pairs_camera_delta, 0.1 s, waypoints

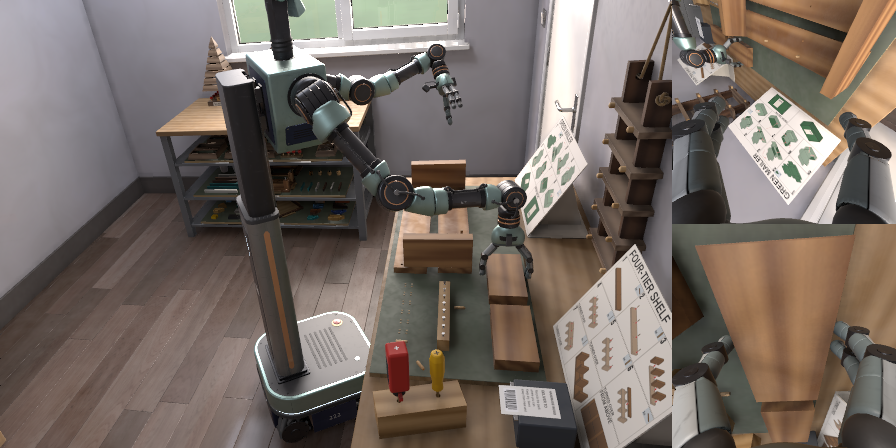R 492 137 1525, 7 92 39, 98 1 -22, 108, tips 0 -64 146, 12 61 147, -12 61 147. L 425 -403 1909, 22 95 -22, 4 22 98, 126, tips 0 72 146, 12 -72 147, -12 -71 147. Base. Camera 1784, -10 -86 -51

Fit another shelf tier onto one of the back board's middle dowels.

R: position x=+1 y=+4 z=+3 rotation rx=+0.0 ry=+0.6 rz=+0.6 grip=-5 thumb thumb_x=+0 thumb_y=+2 thumb_z=+0 index index_x=+0 index_y=-4 index_z=+0 middle middle_x=+0 middle_y=-4 middle_z=+0 | L: position x=-1 y=-1 z=+0 rotation rx=-0.1 ry=-0.3 rz=+0.0 thumb thumb_x=+0 thumb_y=+0 thumb_z=+0 index index_x=+0 index_y=+0 index_z=+0 middle middle_x=+0 middle_y=+0 middle_z=+0 | base forward=+0 left=+0 turn_left=+0.0
